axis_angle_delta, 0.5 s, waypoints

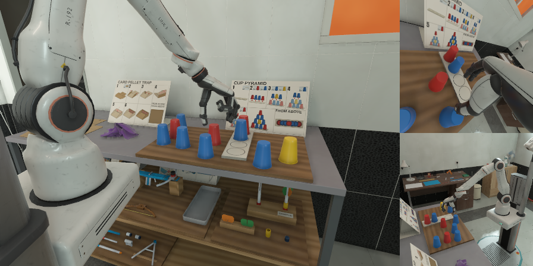R 544 -307 957, 0 -1 -100, 48 -87 1, 90, tips 21 11 176, 34 122 178, 9 122 178, -14 57 93, -30 55 84. Base. Camera -339 -365 1214, 93 14 -34, 14 -99 -3

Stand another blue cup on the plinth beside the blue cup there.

position: -5.5 4.6 -1.2; rotation: 0.10 0.08 0.99 4.6; gripper: 9.0; thumb: 0.0 0.0 0.0; index: 0.0 0.0 0.0; middle: 0.0 0.0 0.0; ring: 0.0 0.0 0.0; little: 0.0 0.0 -0.1
base: 0.0 0.0 0.0
